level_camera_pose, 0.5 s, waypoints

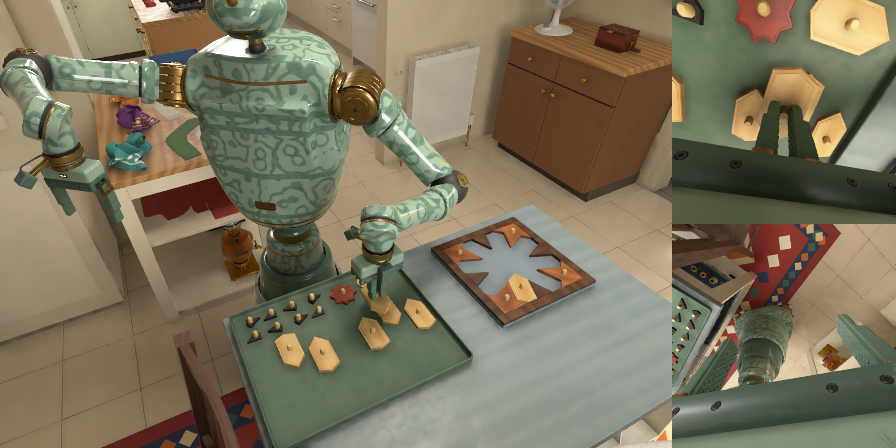R -537 549 739, 0 100 0, -97 0 26, 110. L 57 794 709, -2 100 0, 88 2 48, 11. Base. Camera 1670, -3 63 77, 100 5 0
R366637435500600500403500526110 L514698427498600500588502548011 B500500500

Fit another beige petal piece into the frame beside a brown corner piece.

L558699454500600500594500533000
